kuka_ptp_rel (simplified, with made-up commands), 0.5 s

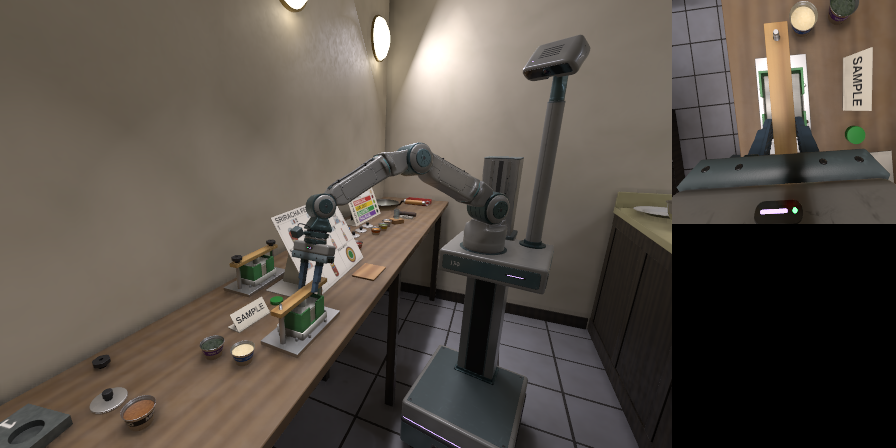R joints 34 56 12 60 2 49 -38, 724 -303 115, 34 5 -94, 15 -99 0, 31. Torso joints 565. Base. Camera 1310 233 516, -77 -58 -27, -60 80 -1

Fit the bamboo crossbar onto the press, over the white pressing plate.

PTP_REL {A1 0.21, A2 -0.36, A3 0.10, A4 0.04, A5 0.07, A6 0.25, A7 -0.14}
GRIP(42.1)
